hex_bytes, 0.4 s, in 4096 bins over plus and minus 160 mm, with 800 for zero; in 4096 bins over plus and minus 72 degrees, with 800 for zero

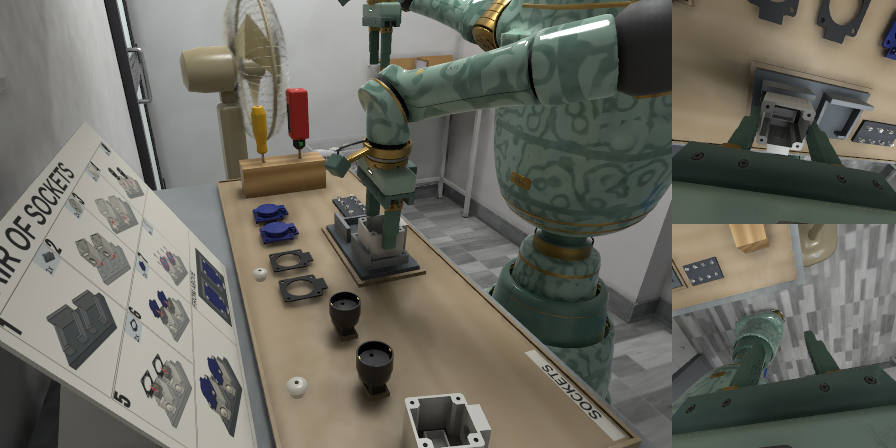R 100 114 1090, 0 100 0, -31 0 95, 54. L 66 322 624, -3 99 10, -31 -11 95, 57. Base. Camera 1236, -1 44 90, 100 2 0

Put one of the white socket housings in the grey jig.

8008008008008008008277FA7FE85184D7FA800904800800800
